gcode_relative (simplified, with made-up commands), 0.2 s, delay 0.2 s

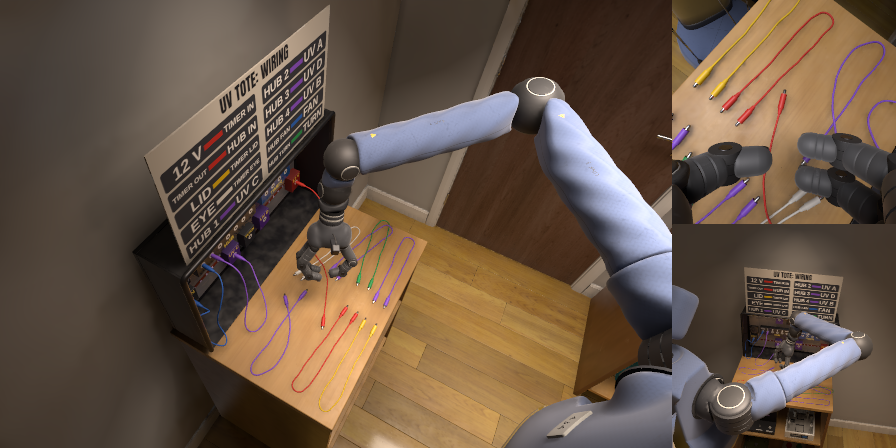R 719 -88 134, -22 25 -94, 61 79 7, 19, tips 0 -21 159, 15 20 160, -15 20 160. Base. Camera 311 341 1132, 41 -45 -79, -68 -73 7

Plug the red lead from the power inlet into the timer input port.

G91 G1 X-15.7 Y13.2 Z-35.2 A0.0 B1.1 C2.0 S19.0
